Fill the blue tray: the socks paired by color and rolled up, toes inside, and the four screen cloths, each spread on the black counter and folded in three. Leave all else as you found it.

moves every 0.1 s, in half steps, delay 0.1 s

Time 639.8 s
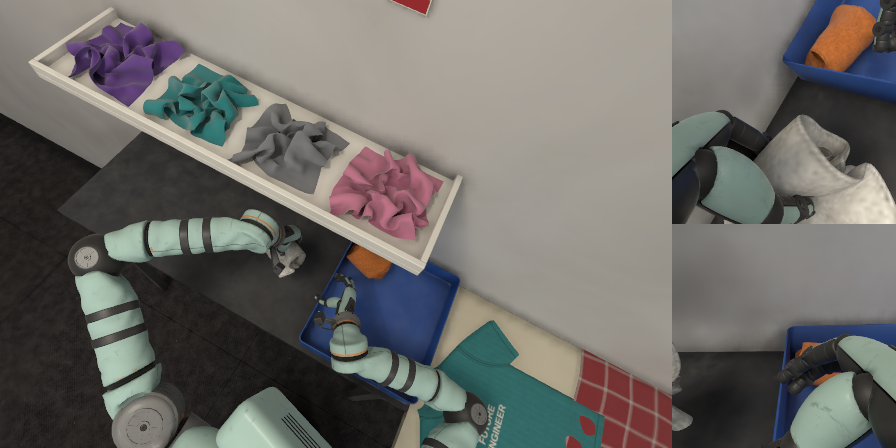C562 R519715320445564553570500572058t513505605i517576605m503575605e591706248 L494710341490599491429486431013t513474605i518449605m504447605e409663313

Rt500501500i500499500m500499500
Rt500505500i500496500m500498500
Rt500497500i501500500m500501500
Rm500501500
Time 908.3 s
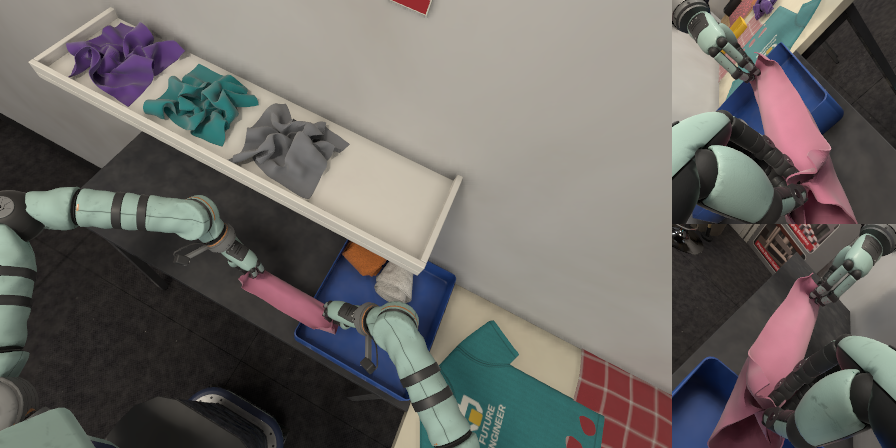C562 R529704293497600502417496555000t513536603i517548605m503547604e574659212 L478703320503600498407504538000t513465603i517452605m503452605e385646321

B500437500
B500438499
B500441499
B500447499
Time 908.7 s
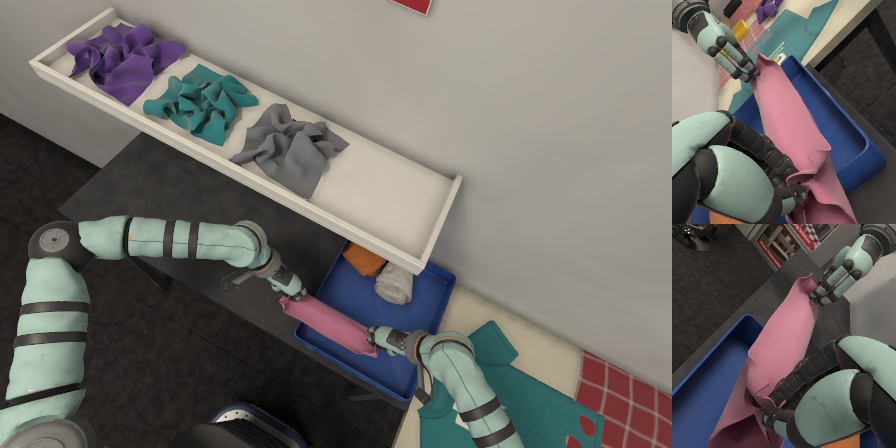C562 R554704280497600502417496555000t513536603i517548605m503547604e598659199 L503703307503600498407504538000t513465603i517452605m503452605e409646308

B500456499
B500466500
B500477500
B500490500
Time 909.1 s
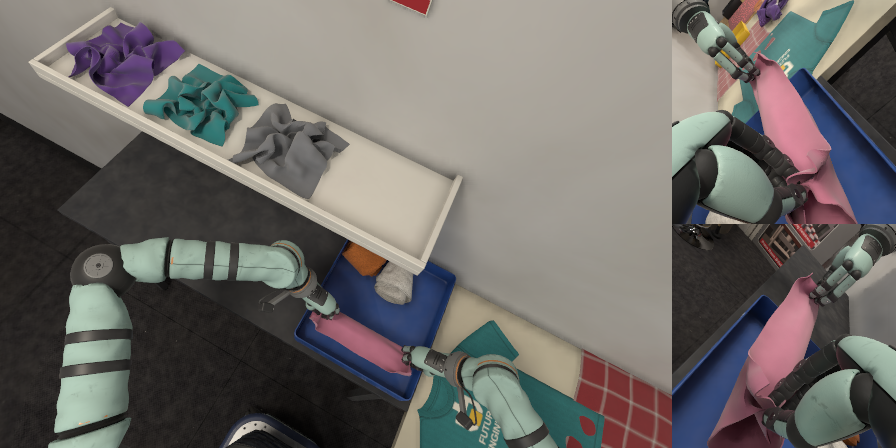C562 R567704273497600502417496555000t513536603i517548605m503547604e610659193 L516703300503600499407503538000t513465603i517452605m503452605e421646302

hold
hold
hold
hold
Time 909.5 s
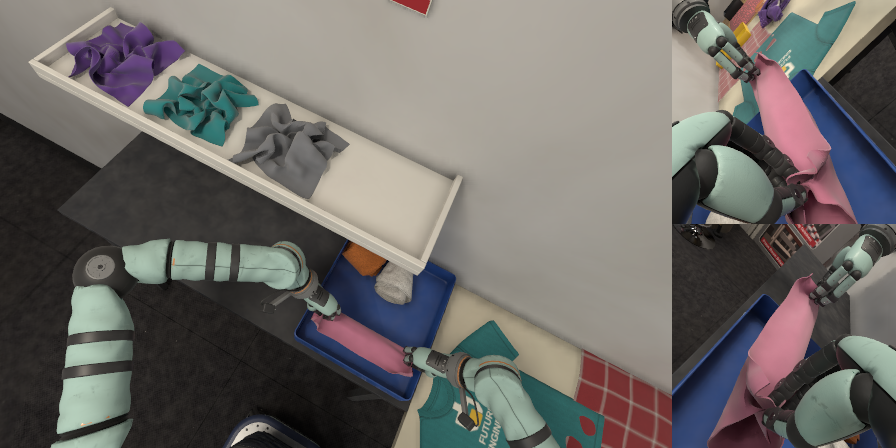C562 R567703273497600502417497555000t513536603i517548605m503547604e613659192 L516704300504600498407504538000t513465603i517452605m503452605e423646300

hold
R500498497 L502496496
hold
hold
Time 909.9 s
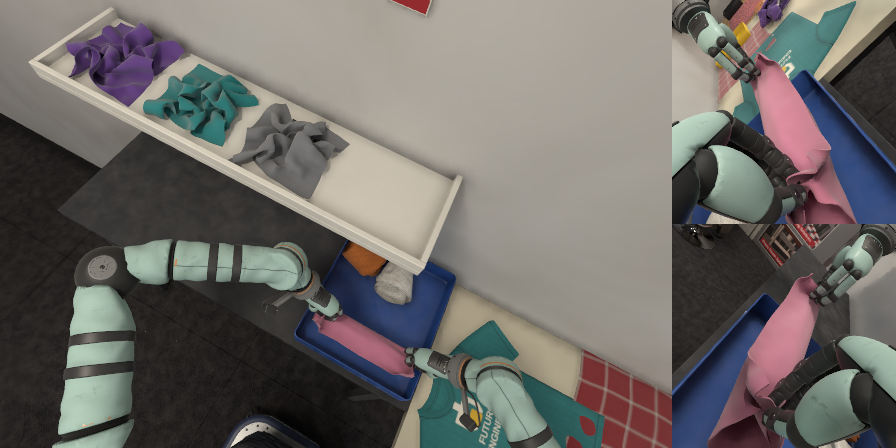C562 R568704272497600502417496555000t513536603i517548605m503547604e613659192 L517703299503600498407504538000t513465603i517452605m503452605e424646300

hold
hold
R510512518 L510512518
R521526540 L522528539
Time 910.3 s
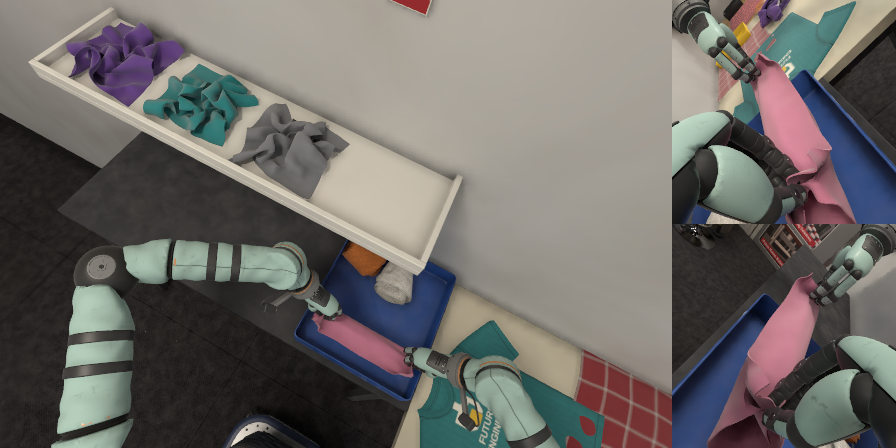C562 R568705274497600502417496555000t513536603i517548605m503547604e612660193 L517704301503600498407504538000t513465603i517452605m503452605e425647301

R526532549 L527534548
R526532549 L526534546502498499500
R521530540 L519530539
R516526531 L516526531
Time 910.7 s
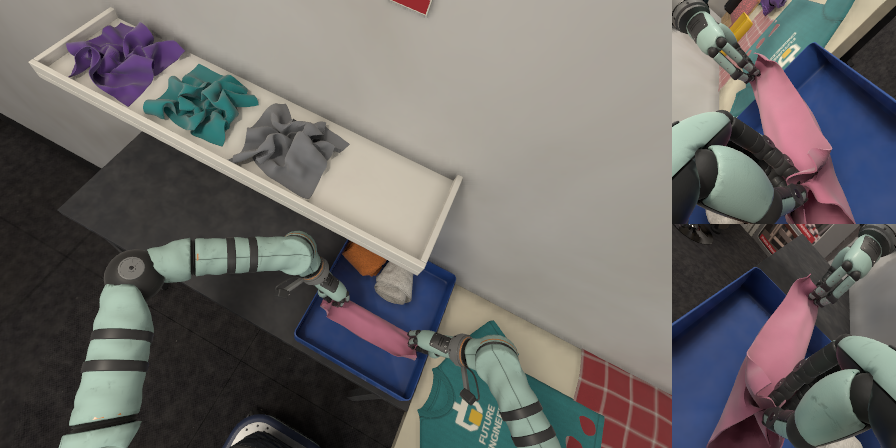C562 R573712284496600501417496555000t513536603i517548605m503547604e609664200 L523712311503600498407504537000t513465603i517452605m503452605e431653302

R513524528 L513526528
R514526530 L514528530
R516528531 L516528531
R516528528 L516526528
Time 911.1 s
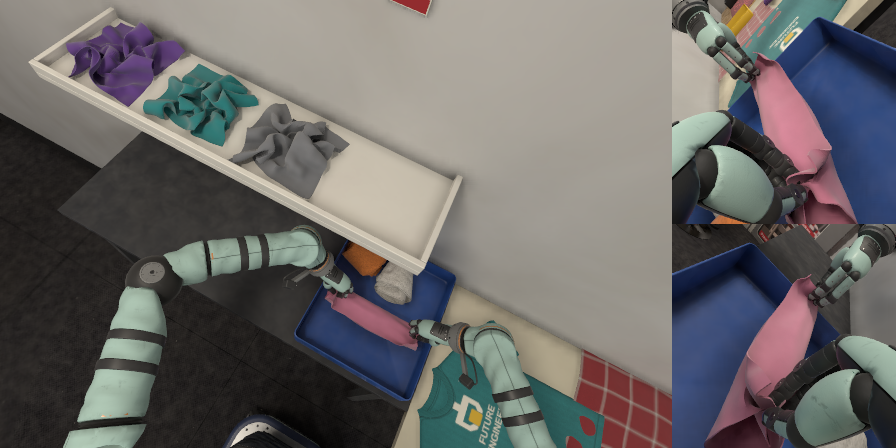C562 R577718291496600502417496555000t513536603i517548605m503547604e605669206 L526718317504600498407504537000t513465603i517452605m503452605e437659302

R509524516 L509524516
R501522504 L503522503e517512499
R499520498 L499520498
R499520498 L499520498
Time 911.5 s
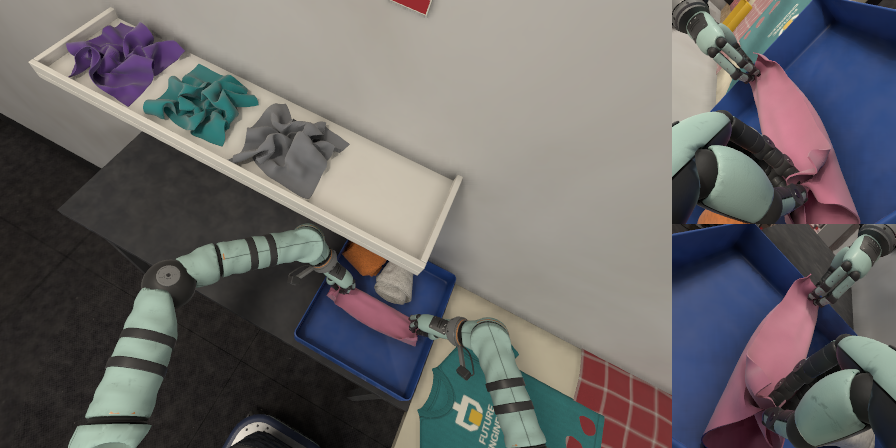C562 R579725294497600502417496555000t513536603i517548605m503547604e602673210 L528724321504600498407504537000t513465603i517452605m503452605e442664301

R497520500 L499520498
R497522500 L500522497
R497518500 L500520497
R499514498 L502514499
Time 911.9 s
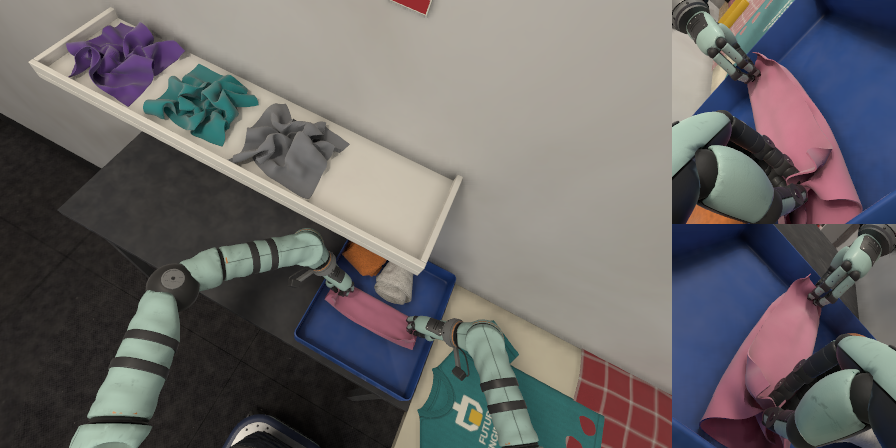C562 R579730295497600502417496555000t513536603i517548605m503547604e601676211 L528730321504600498407504537000t513465603i517452605m503452605e443667301

R499514498 L500514497
R496514498 L499514496
R496514498 L500514497
R496514498 L499514498
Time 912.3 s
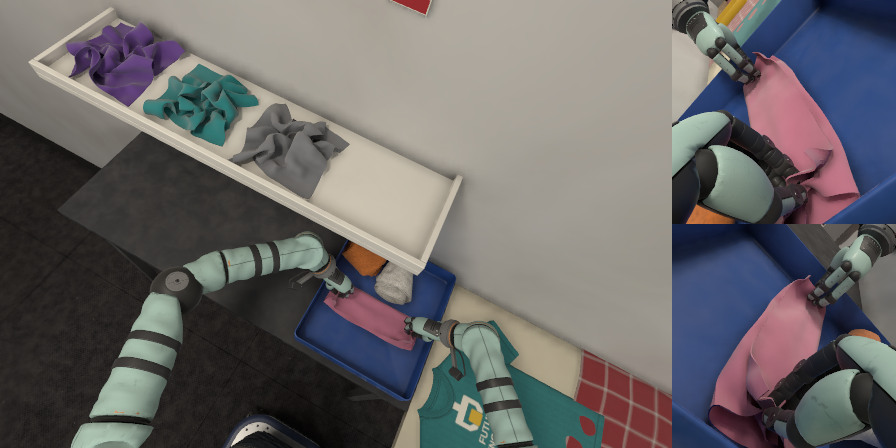C562 R578734295497600502417496555000t513536603i517548605m503547604e600679211 L529734321504600499407504537000t513465603i517452605m503452605e444670300

R499508498
hold
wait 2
L500498497
hold
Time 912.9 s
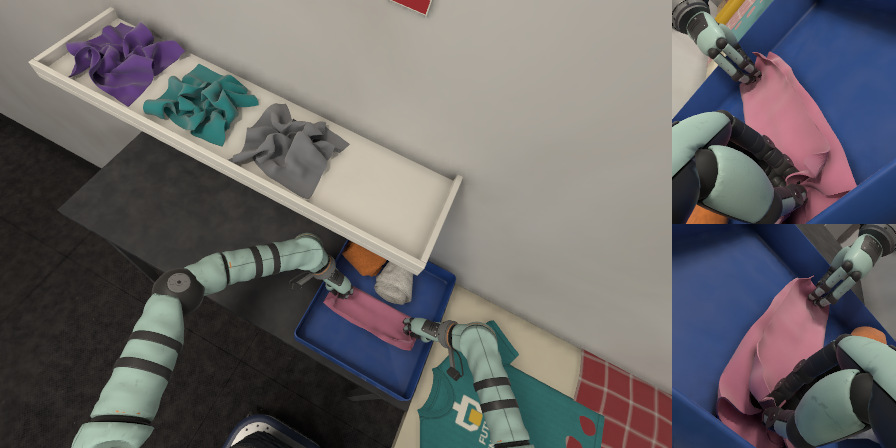C562 R578736295497600502417496555000t513536603i517548605m503547604e599679211 L529735321504600499407504537000t513465603i517452605m503452605e445671300

hold
R497498497m501495498 L496498498
R499500496t501509497i501491497m501497499 L496500498t501490496i500509497m501503498
R500502497t501499500i501498499m501502500 L496500498t500500499i501502499m500499500
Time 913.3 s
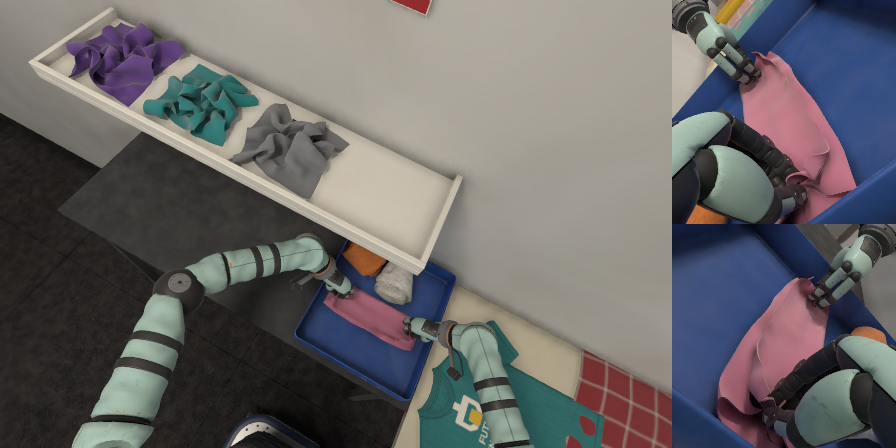C562 R578736295497600502417496555000t513536603i517548605m503547604e599680211 L529736321504600499407504537000t513465603i517452605m503452605e445671300

R502500499t500493502i501502500m500504501e495496507 L496500498t499507501i501497500m500497500
R500498497t499487502i500507500m500508500 Lt499511502i501493501m500493501
Rt499486501i500508500 Lt499512502i501491501m500493500
Rt500492500i500505500m500504500 Lt500507501i500495500m500496500
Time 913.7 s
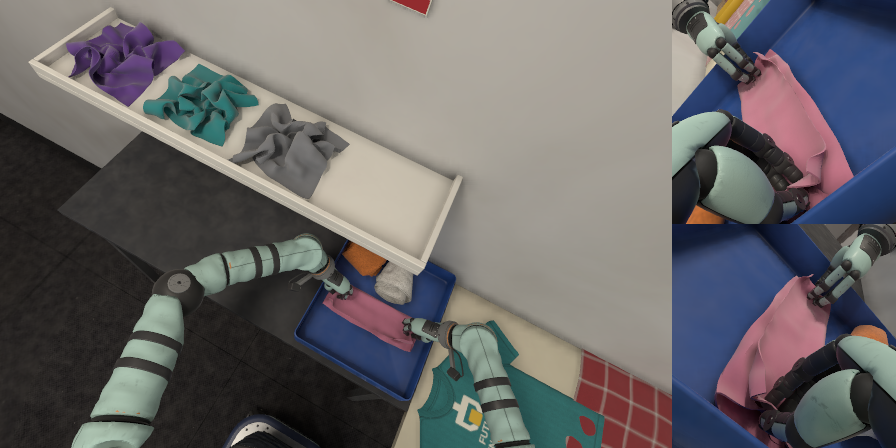C562 R579736295497600502417496556011t513529604i518552605m504552605e599679211 L528736321504600499407504537011t513472604i518448605m503448605e444672300

R500496497t500498500 L499496498t500502500
hold
Rt500499500i500502500m500502500 Lt500502500i500498500m500498500
Rt500498500 Lt500502500
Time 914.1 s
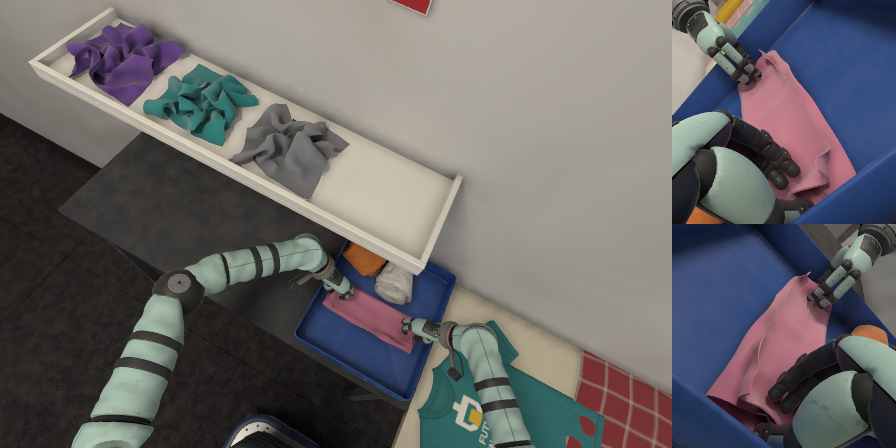C562 R579736295497600502417496555018t513524604i518555605m504555605e600679211 L528736321504600499407504537019t513476604i518445605m503445605e445672300

Rt500497500i500503500m500503500 L496496498t500503500i500497500m500497500
R500494497t500497500i500503500m500503500 Lt500503500i500497500m500497500
L497494500
Lt500503500
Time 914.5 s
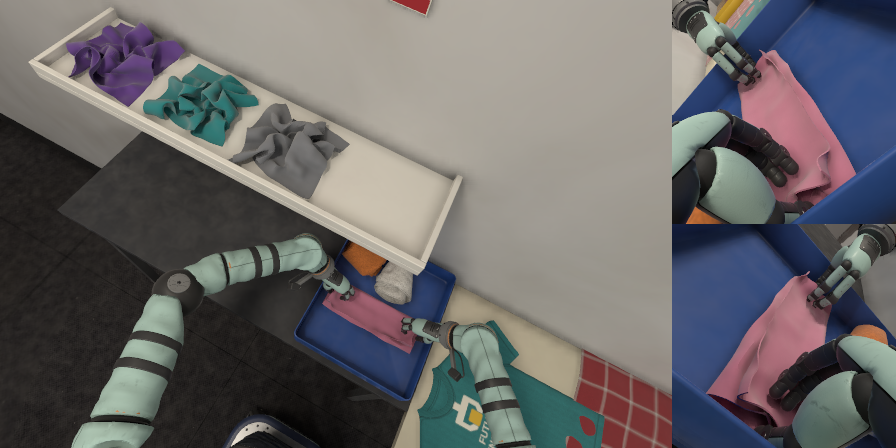C562 R579736295497600502417496555024t513521604i518558605m504558605e600679211 L528736321504600499407504537024t513478604i518442605m503442605e444671300

R497494497t500497500m500501500 L496494498t500504500m500499500
R497484497m500501500 L497484497
R497472497t500496500i500501500m500502500 L497472497t500504500i500499500m500499500
R495468497m500501500 L499468496500500500500
